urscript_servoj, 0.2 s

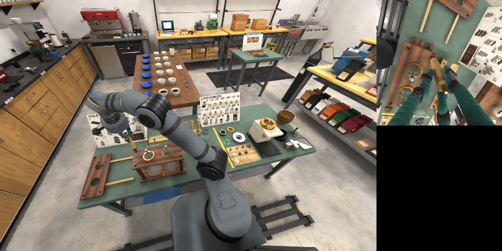R joints -3 -54 40 64 -33 81 61, 524 385 381, 21 2 -98, 40 91 10, 28. Torso joints 879. Base. Camera 18 150 952, 66 -16 -73, -23 -97 0
servoj([-0.0464, -0.9415, 0.6986, 1.1229, -0.5801, 1.4111, 1.0584])
rq_move(200)
set_torso([0.879])
set_base([0.000, 0.000, 0.0000])

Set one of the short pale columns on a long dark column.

servoj([0.0134, -1.0128, 0.7284, 1.1070, -0.5734, 1.3921, 1.0801])
rq_move(224)
